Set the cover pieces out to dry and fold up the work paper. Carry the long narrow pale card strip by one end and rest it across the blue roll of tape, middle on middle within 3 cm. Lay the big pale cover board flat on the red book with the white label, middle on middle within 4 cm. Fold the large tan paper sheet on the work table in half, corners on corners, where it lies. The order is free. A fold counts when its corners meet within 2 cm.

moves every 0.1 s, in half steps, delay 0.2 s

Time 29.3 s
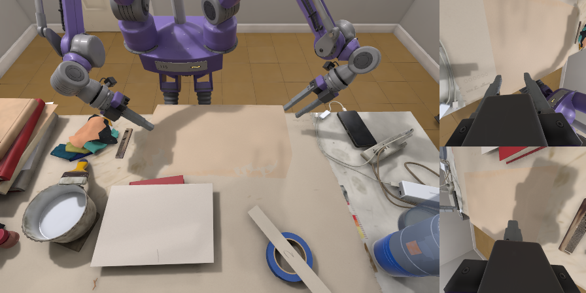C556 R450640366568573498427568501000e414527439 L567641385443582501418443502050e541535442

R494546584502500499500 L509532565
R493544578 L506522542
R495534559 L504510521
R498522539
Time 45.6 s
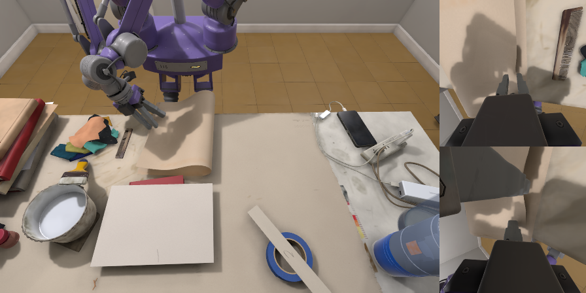C556 R453656391571570498430571502000e414531434 L446646372532595499405532503018e480532441

L555450505498480522540
L563466508496464518540
L565482512495448512540
L564494514495436507540
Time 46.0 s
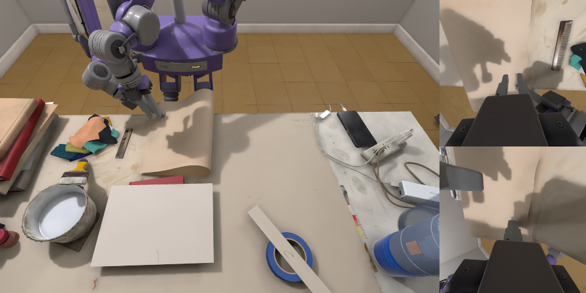C556 R453656391571570498430571502000e414531434 L455634373517599500402517492033e492523450

L562500515494430505500
L562500515494428505500
L560500516497428506500
L563500517497428506500
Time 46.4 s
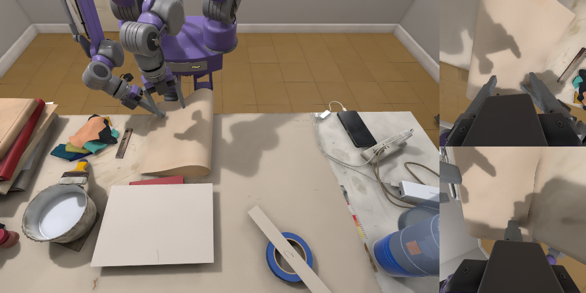C556 R453656391571570498430571502000e414531434 L469633376510599502416510447080e498520456

L562500515494430505500
L562500515494430505500
L559500514496432505500
L554500513496436505500
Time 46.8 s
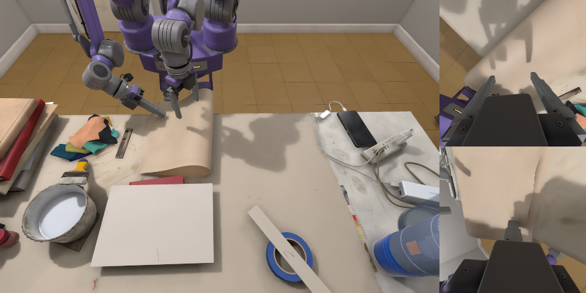C556 R453656391571570498430571502000e414531434 L482633380504600502454504411080e503517463

L541502510496452502500
L528502506498470501500
L513500502498486501500
L504500500500494500500
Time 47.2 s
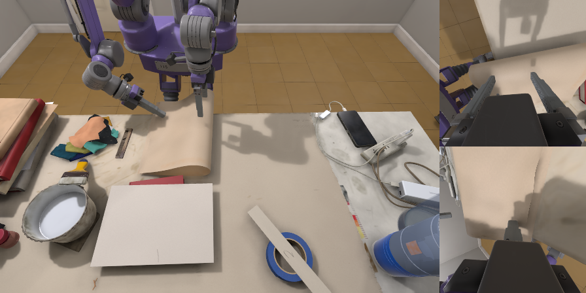C556 R453656391571570498430571502000e414531434 L492633382500600500493500400080e505516467

L500500500
hold
L496500497
L485508488
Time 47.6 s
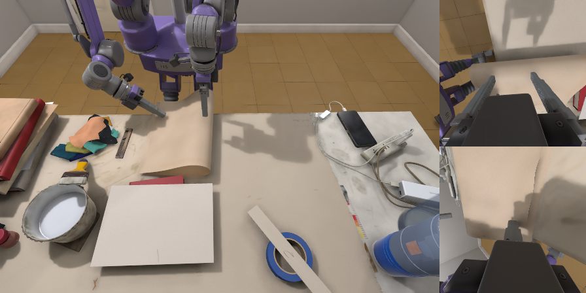C556 R453656391571570498430571502000e414531434 L493633383500600500498500400080e505516467

L468516474
L448526457
L440532450
L457536461
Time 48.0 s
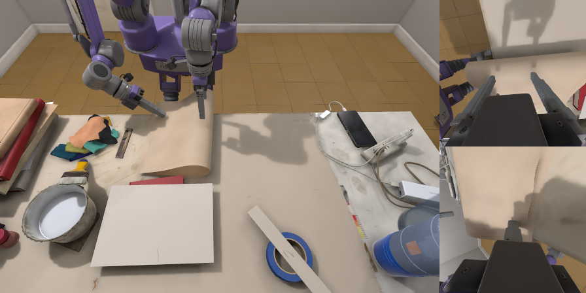C556 R453656391571570498430571502000e414531434 L489635379500600500498500400080e503518460

L484536479
L504536491
L512534496
R497500499 L512528498
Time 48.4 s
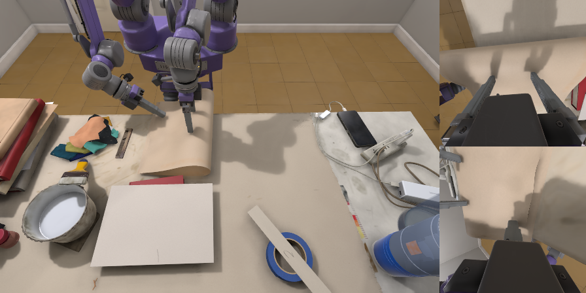C556 R453656391571570498430571502000e414531434 L481643372500600500498500400080e500522450

R497496499 L509520500
R500492500
R500490500 L498504501
R500492500 L492500502
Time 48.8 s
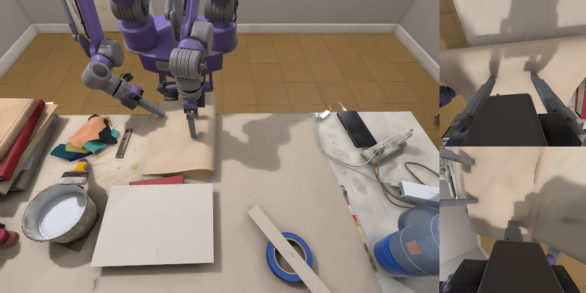C556 R452655391571571498429571502000e414530435 L484648371500600500498500400080e500523447

L486500503
L486500503
L490500503
R500506500 L494500501
